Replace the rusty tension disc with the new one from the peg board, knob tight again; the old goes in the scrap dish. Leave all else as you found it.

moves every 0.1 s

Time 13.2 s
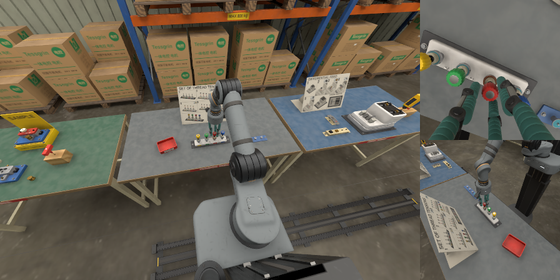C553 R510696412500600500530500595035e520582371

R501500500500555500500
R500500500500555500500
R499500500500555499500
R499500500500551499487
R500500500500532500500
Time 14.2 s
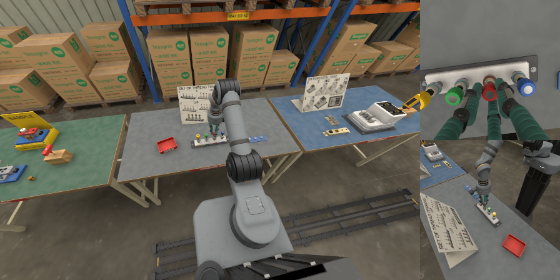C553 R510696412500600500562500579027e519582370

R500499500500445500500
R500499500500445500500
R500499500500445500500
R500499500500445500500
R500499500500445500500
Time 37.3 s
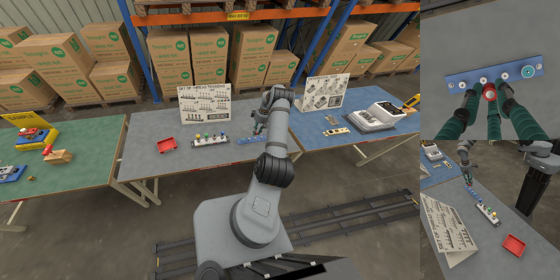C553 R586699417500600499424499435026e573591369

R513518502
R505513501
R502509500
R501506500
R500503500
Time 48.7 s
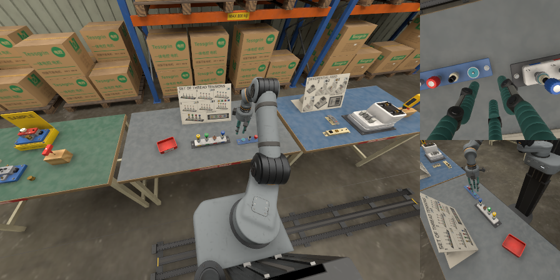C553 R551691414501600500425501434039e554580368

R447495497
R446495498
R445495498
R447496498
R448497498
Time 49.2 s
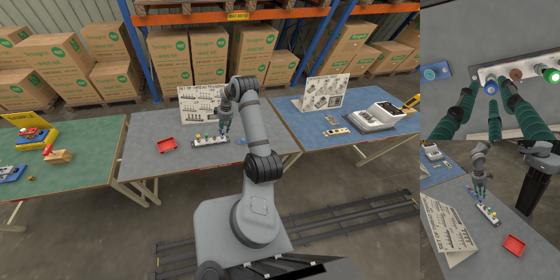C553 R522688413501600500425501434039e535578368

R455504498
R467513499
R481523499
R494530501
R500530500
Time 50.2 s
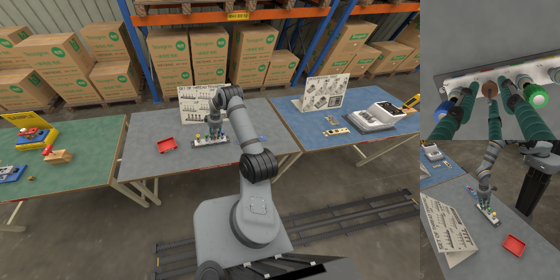C553 R510705412500600500425500434039e523591372

hold
R500500500
hold
R500500500500500500495
R499500500
R499500500500500500483
hold
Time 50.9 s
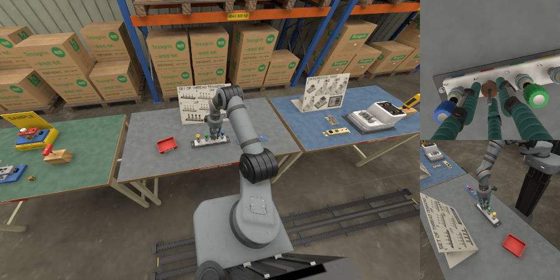C553 R509705412500600500425500434032e523591372

hold
hold
R500497499
R500492499
R500485500
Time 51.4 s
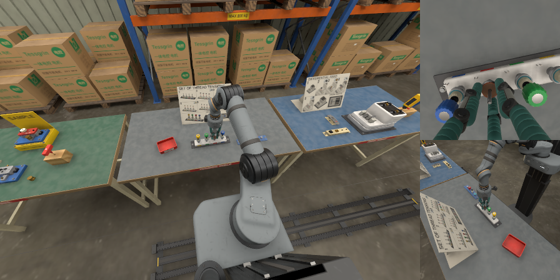C553 R509704412500600500425500434027e523589371

R500479500
R500476500
R500476499
R496476499499501501500
R488476499499502502500
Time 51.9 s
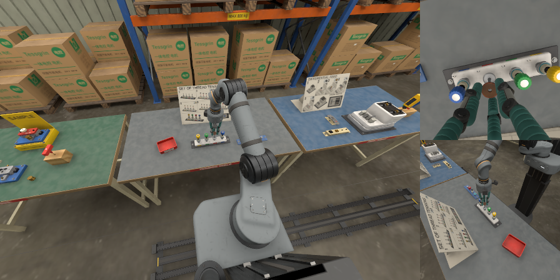C553 R509691412499600500425500434027e524581368

R475481498498504504500
R460490495498507507500
R450498494498509510500
R447503494498511512500
R446506494497512513500
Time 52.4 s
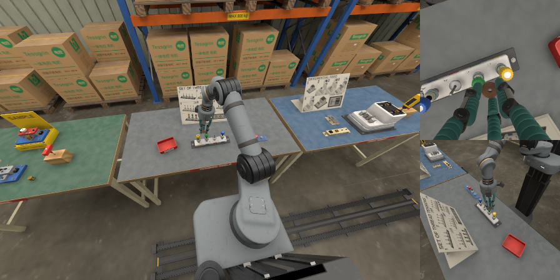C553 R488686409485599498417486446027e517580366

R446506494497512514500
R446506494498512514500
R446506494498512514500e490511497
R447506494498512514500
R448505495498512514500
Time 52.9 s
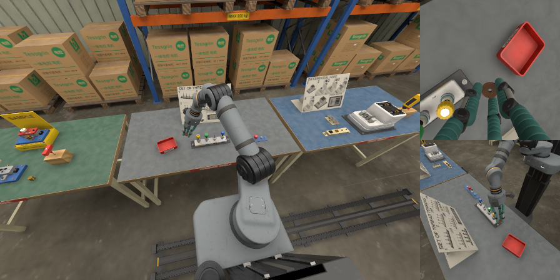C553 R461690406464593498413466464027e510586366

R447507495498513514500
R447510495498512514500
R450514496498512514500
R456519497498513514500
R467522498498512514500
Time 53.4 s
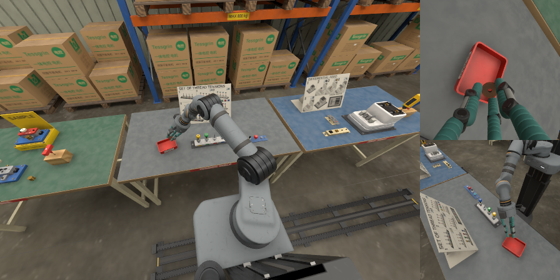C553 R431696403441581505420442488027e501598364

R480522499499511513500
R491518501499509510500
R498514501499506506500
R500509501500503503500
R501505500
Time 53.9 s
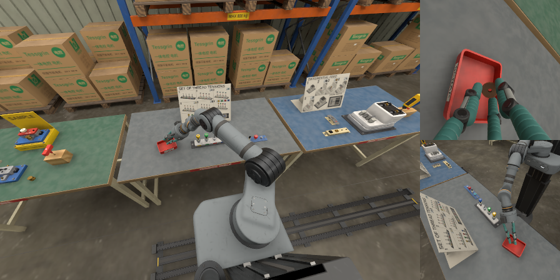C553 R425705402431571512428430500027e504612361

hold
hold
hold
R497504501
R494508501
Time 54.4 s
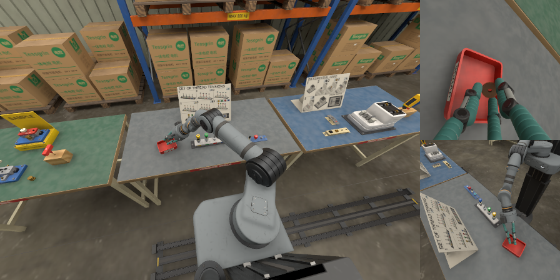C553 R424706402431571512428430500027e503613361

R491512502
R490514502
R491512503
R494509502
R496507501
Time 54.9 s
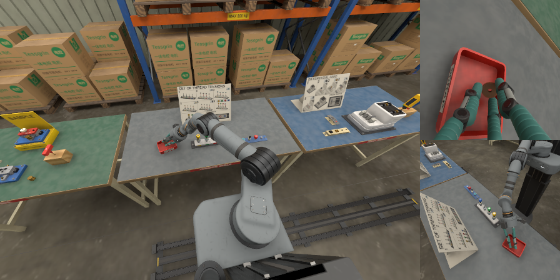C553 R420712403431571512428430500027e500620362

R496504501
hold
R500501500
hold
hold
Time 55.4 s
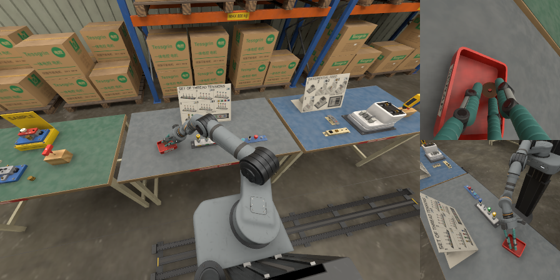C553 R419713404431571512428430500027e499621362

R500500500500500500513
hold
hold
hold
R500500500
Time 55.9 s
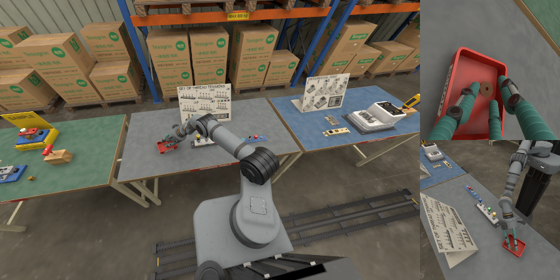C553 R419713404431571512429430500040e499621362

R500495500
R500489500
R500480500
R501472500500500500497
R507464500500499500497
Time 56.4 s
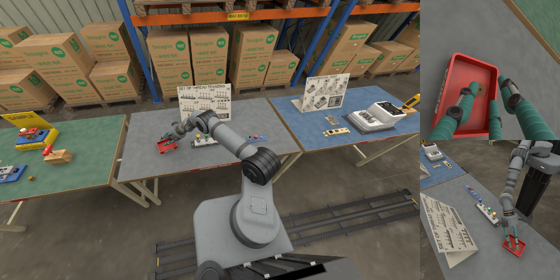C553 R419705404431571512429430500040e499613361

R516460501500498499497
R531464502500497497500
R544471502500495495500
R553481503501494493500
R556489504501493492500
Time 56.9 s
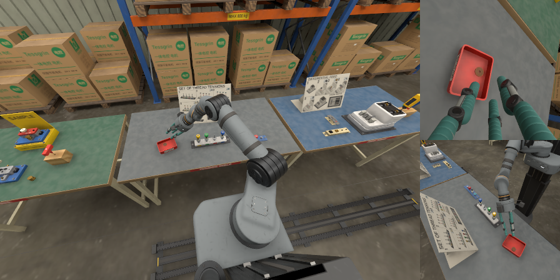C553 R434689405434574510425434495037e511593362

R557495503501491491500
R558499503501490490500
R559502503501491490500
R559502503501491490500
R559502502501491490500
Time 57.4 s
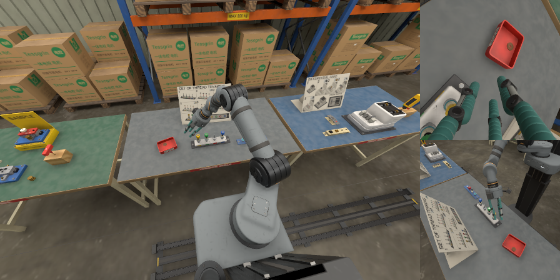C553 R468687407447585503417449479037e526585365

R558502503501491490500
R558502503501491490500
R559502503501491490500
R559502503501491490500
R559501503501491489500
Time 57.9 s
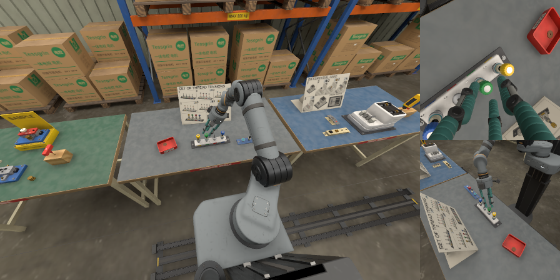C553 R496687408460592499414463466037e539581366

R559501504502491489500
R558502504502492490500
R558503503501492490500
R559503503501491490500
R558506504502491490500
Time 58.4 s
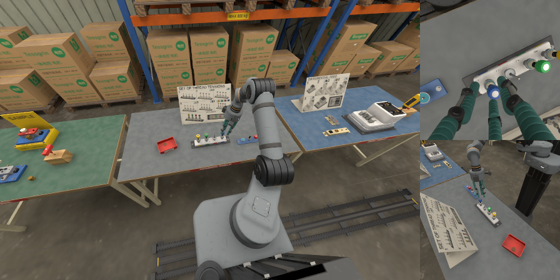C553 R527688410478597498416479451037e550579366

R558510504502491490500
R555516503502492490500
R552522503502493491500
R543530503501494492500
R532535502501495493500
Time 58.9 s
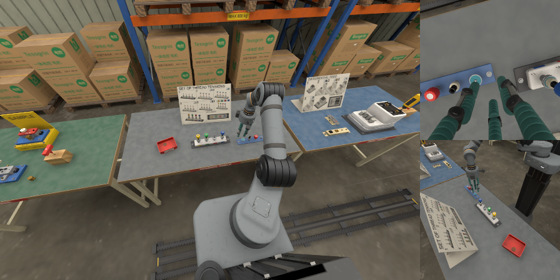C553 R559698412495600499422495437037e561586369

R519533502501496495500
R508526501501498497500
R502517501
R500511500
R500507500
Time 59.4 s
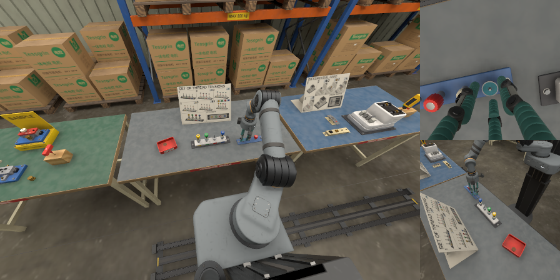C553 R564710413500600499425500434037e562595372

R500505500
hold
hold
hold
R499499500500500500497
R499499500500500500485
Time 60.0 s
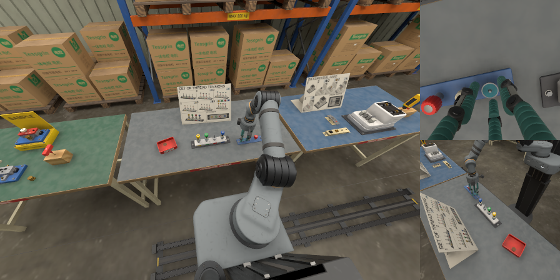C553 R564712413500600500425500434036e562596372

hold
hold
hold
R500498499
R500490499500500500494
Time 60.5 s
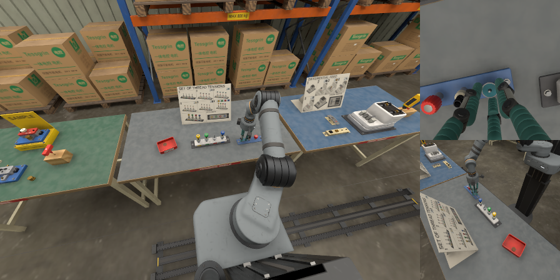C553 R564711413500600500425500434027e562595372

R499480500
R494471500
R486466500e492477491
R471468500e483479491
R459474499
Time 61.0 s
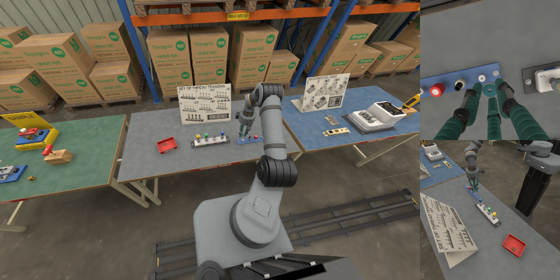C553 R557697413500600500425500434027e558584368

R450481500
R447487500
R447491500
R448492500
R449494501
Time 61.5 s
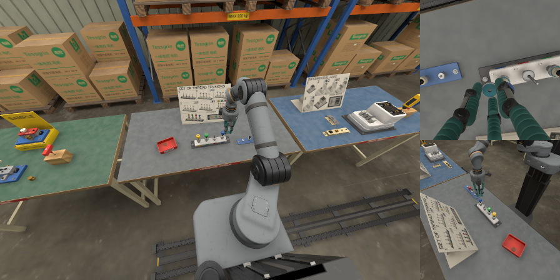C553 R530689412500600500425500434027e540580367

R450496500
R459502500
R471506500
R484510500
R492510501
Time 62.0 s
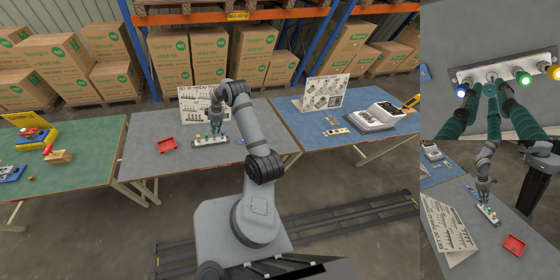C553 R511691412501600500425500434027e527583367

R497508500
R498505500
R499503500
R500501500
hold
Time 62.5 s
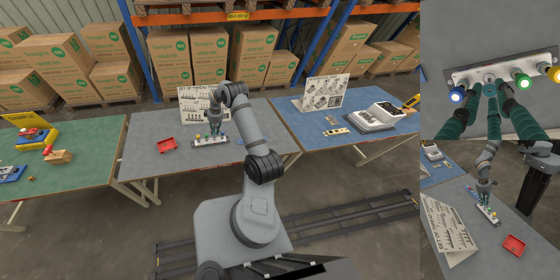C553 R509693412500600500425500434027e526584368

hold
R501502500
R501503500
R501505501
R500507500
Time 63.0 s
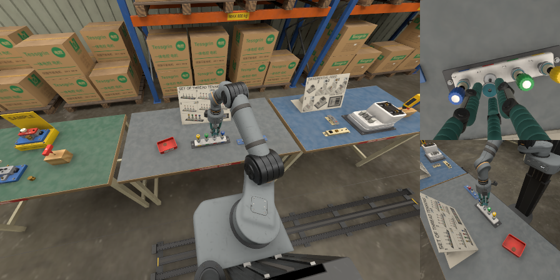C553 R510695412500600500425500434027e526585369

R500510500
R500512500
R500514500
R500515500
R500514500
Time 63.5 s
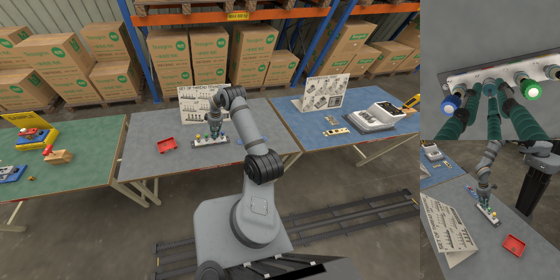C553 R510702412500600500425500434027e525590370

R500513500
R500509500
R500505500
R500502500
hold
hold
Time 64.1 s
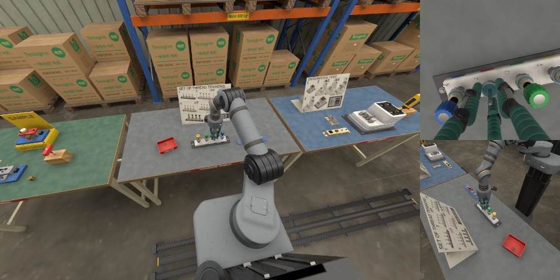C553 R510705413500600500425500434027e525593371

R500501500500500500511
hold
hold
hold
hold
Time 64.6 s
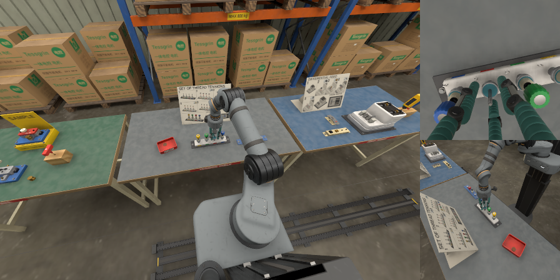C553 R510706412500600500425500434038e525593371

hold
R500495500
R500486500
R500475500
R500466499
